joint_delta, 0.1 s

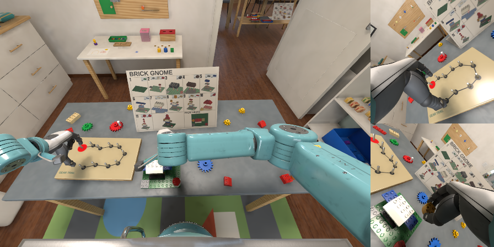R joints 64 7 -88 108 22 -93 82, 397 68 143, -1 0 -100, 97 24 -1, 24, tips 14 27 124, 24 67 125, 7 67 125. L joints -23 73 7 128 34 -57 53, 390 398 144, 0 1 -100, -99 -15 0, 49, tips 15 -3 124, 16 -90 125, 6 -43 74. Torso joints 321. Base. Head 0 52. Camera 139 0 630, 62 0 -78, 0 -100 0

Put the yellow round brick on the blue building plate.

R491389484408487498509485t501516495i499491497m500492497 L498500502500501501500501i500500500m500500500 B500500500
